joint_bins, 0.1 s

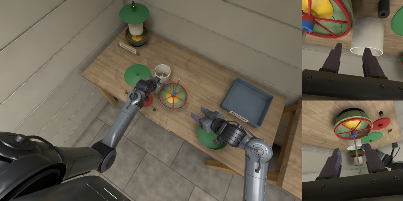R joints 16 23 -21 101 -67 -33 40, 499 -67 234, 35 61 -71, -87 50 0, 50. L joints 3 -10 8 89 -5 -48 -13, 595 208 137, 70 -9 -71, 13 99 -1, 46. Torso joints 539. Base. Camera 207 30 906, 31 20 -93, 54 -84 0

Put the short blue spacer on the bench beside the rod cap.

128 128 128 128 127 128 129 136 122 130 117 132 131 132 130 124 127 128 128 128
